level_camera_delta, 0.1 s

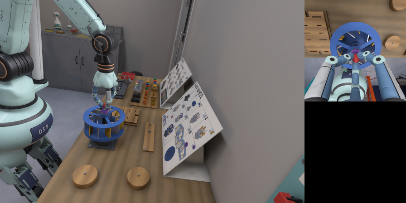R -143 374 616, 1 100 0, -53 1 -85, 12, tips 0 -12 146, 13 7 146, -13 8 146. Base. Camera 569, 7 47 88, 99 -14 0

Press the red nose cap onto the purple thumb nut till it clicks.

R500506500500500500488t500511494i484492491m516492491
